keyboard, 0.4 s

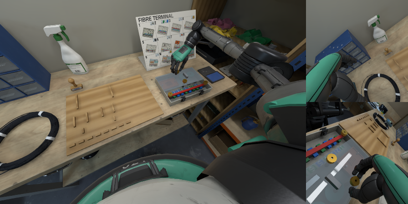R 158 398 514, -1 100 0, -81 -1 -59, 28, tips 15 25 124, 24 68 126, 6 68 126, -10 40 66, -21 39 59. L -462 62 133, 1 100 0, 45 0 -89, 96, tips 15 12 123, 21 -106 124, 4 -106 125, -13 -107 122, -28 -104 102. Base. Head -18 52. Camera 1363, 1 82 57, 100 -2 0

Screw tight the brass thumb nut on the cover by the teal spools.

R> a1 f1 e17 x8 thumb 0 2 0 index 0 -3 0 middle 0 -2 0
